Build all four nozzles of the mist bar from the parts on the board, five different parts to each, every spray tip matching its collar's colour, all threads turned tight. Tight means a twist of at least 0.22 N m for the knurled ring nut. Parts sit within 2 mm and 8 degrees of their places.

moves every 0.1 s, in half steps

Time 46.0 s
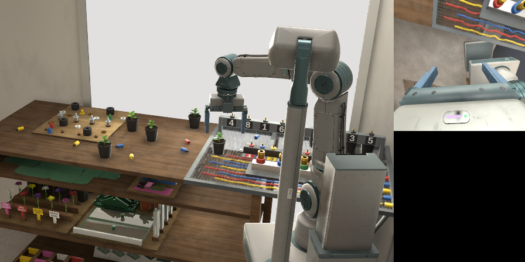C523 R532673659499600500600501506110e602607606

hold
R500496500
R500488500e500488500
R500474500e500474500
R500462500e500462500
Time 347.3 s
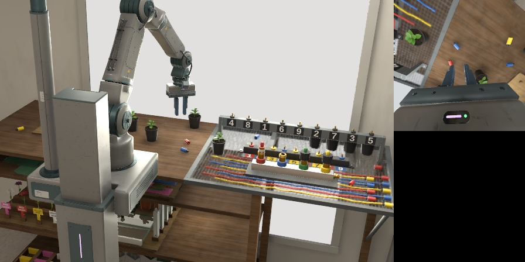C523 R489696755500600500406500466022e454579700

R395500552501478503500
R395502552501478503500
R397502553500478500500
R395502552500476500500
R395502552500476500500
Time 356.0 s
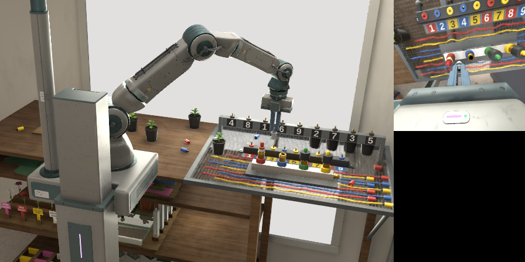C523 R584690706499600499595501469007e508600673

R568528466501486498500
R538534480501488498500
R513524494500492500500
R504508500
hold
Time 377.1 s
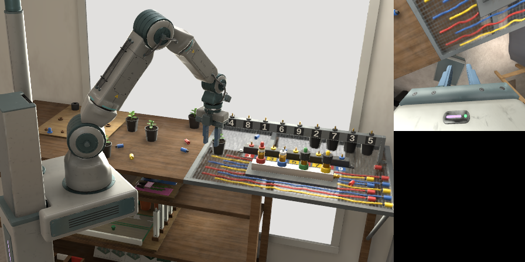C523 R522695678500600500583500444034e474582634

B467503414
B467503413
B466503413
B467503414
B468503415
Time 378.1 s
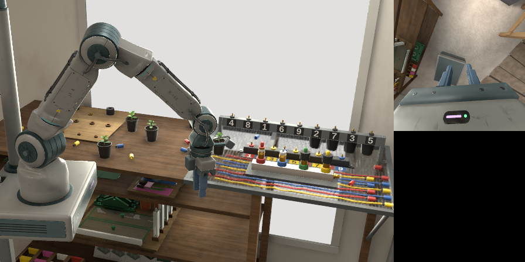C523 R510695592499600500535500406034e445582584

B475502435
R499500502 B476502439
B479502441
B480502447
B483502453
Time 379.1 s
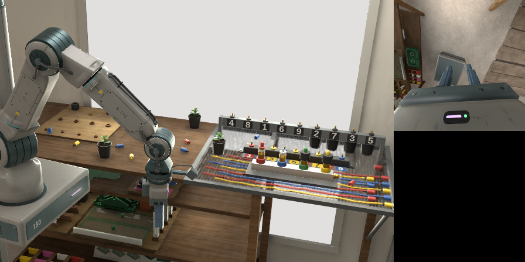C523 R484695555500600500504500400034e417582566

R501500503 B497501489
B498501496
B493501507
B482501522
B470500543
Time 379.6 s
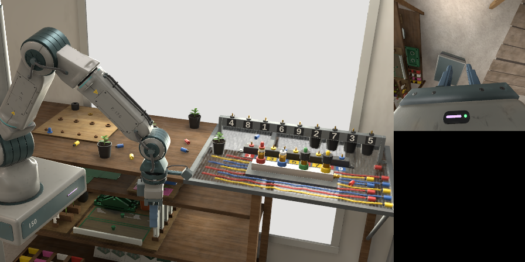C523 R479695558499600500504500400034e413582567

R496498505 B460498564
R500498506 B453497578
R500498504500498500500 B448496584
R498498499 B445495586
B445495585
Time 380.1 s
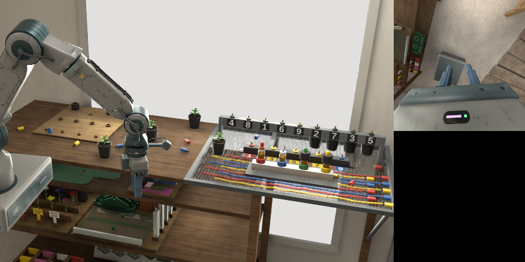C523 R465695593499600500527500404034e397582588

B448495579
B453495569
B461496558
R501500498 B471497541
R503502497 B482497524
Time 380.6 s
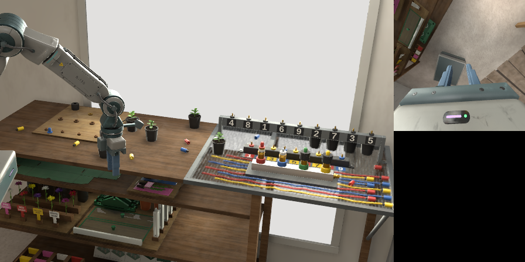C523 R443695624500600500548500412034e378582604

R504502495 B493498509
R503502497500502500500 B501498505
B507498512
B510498525
B513498538
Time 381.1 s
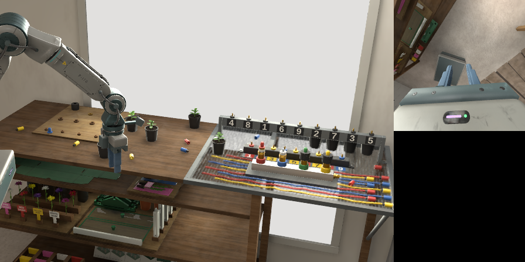C523 R443695631500600500553500415034e379582607

R499500502 B516499547
B520499556
B523499564
R501500503500498500500 B526500573
B528500581
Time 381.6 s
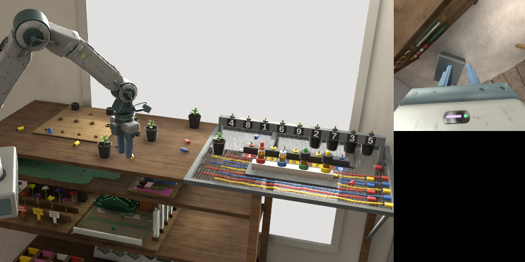C523 R448695659500600500569500427034e389582621

R499500502 B529501588
B530502593
B532502597
B533502596
B533503595
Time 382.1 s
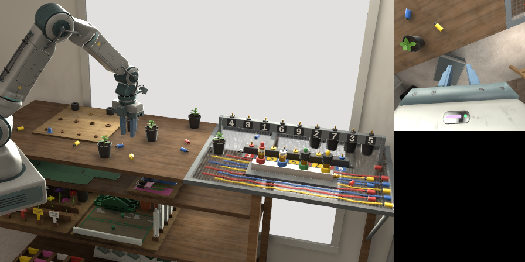C523 R444695702500600500587500451034e399582648

B533503596
R497498501 B532503593
B531503587
B529503583
B527503577
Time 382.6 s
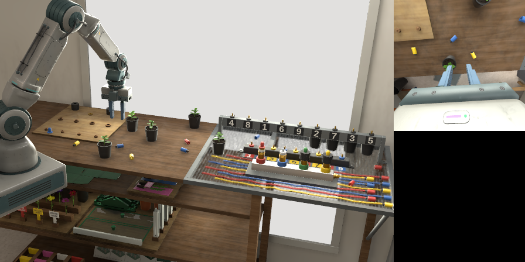C523 R427695741500600500598500478034e400582676

B525503569
R501500498 B522502559
B519502550
B515502540
R501500498 B512502531
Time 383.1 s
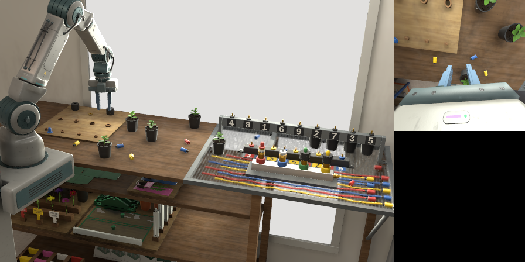C523 R411695762500600500600500497034e396582695

B508501519
R503500499 B504501509
R503500499500502500500
hold
hold
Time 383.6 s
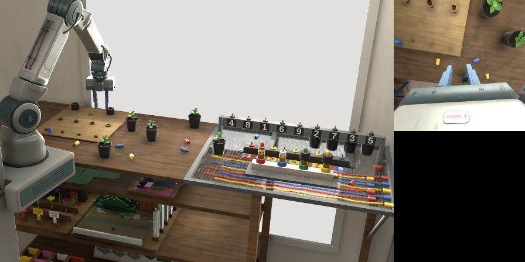C523 R409695765500600499600500499034e395582698

hold
B501500502
B509500513
B522501531
R499502504 B534501547
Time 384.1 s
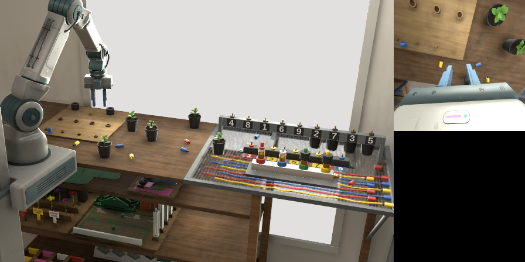C523 R406695769500600500600500503034e394582703

B537502551
R499500502 B533501543
B521501528
hold
R504498495
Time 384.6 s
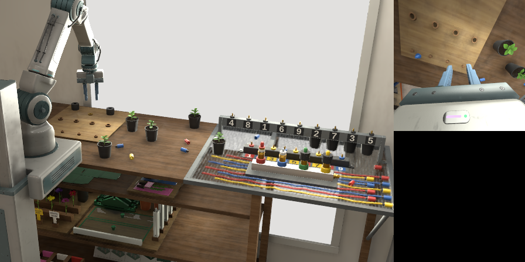C523 R393696789500600499599500516034e391582721

hold
R500500500
hold
hold
hold
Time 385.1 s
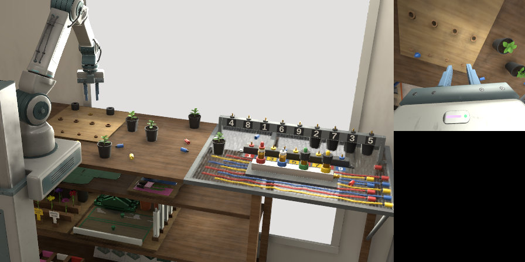C523 R394695788500600500599500515034e391582720

hold
R492500516500498500513 B500500500
R482502536500496500500
R468504563500494500500
R459506581500494500500
